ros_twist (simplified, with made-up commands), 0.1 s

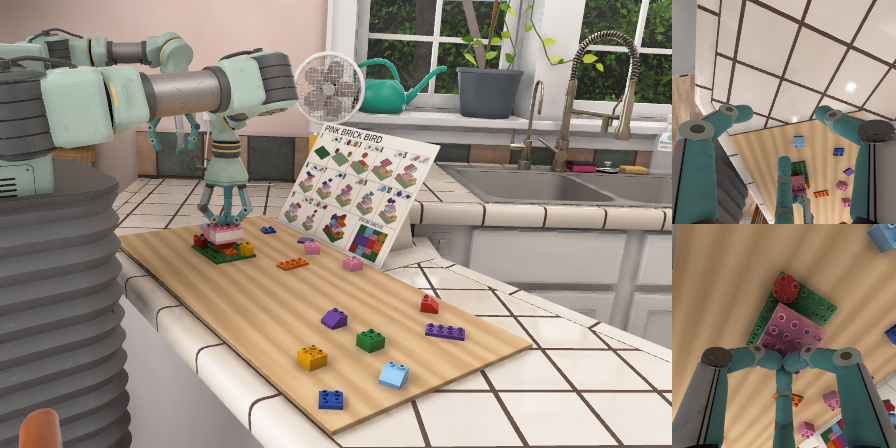R 494 33 79, 0 0 -100, 100 -9 0, 3, tips 0 -11 129, 7 4 128, -7 4 129. L 550 370 193, 0 0 -100, 98 22 0, 80, tips 0 48 146, 42 -23 146, -42 -24 146. Base. Camera -137 -999 442, 65 70 -28, 74 -67 5

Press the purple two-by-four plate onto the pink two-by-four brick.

right_twist: {linear: {x: -0.004, y: 0.000, z: 0.002}, angular: {x: 0.00, y: 0.00, z: 0.00}}
right_gripper: {position: 0.014}
right_thumb: {thumb_x: 0.000, thumb_y: 0.000, thumb_z: 0.000}
right_index: {index_x: 0.000, index_y: 0.000, index_z: 0.000}
right_middle: {middle_x: 0.000, middle_y: 0.000, middle_z: 0.000}
left_twist: {linear: {x: -0.004, y: 0.000, z: 0.002}, angular: {x: 0.00, y: 0.00, z: 0.00}}
left_gripper: {position: 0.080}
left_thumb: {thumb_x: 0.000, thumb_y: 0.000, thumb_z: 0.000}
left_index: {index_x: 0.000, index_y: 0.000, index_z: 0.000}
left_middle: {middle_x: 0.000, middle_y: 0.000, middle_z: 0.000}
cmd_vel: {linear: {x: 0.000, y: 0.000}, angular: {z: 0.00}}
